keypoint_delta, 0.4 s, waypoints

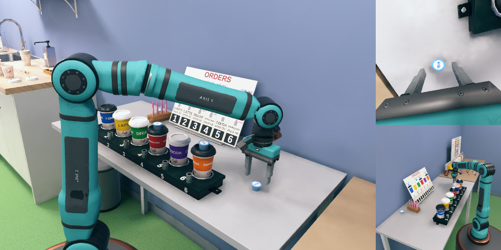R 242 519 847, 0 100 0, -72 0 70, 65. Base. Camera 572, 1 37 93, 100 -2 0

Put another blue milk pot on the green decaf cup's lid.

R501534501500500499500500499 B500500500
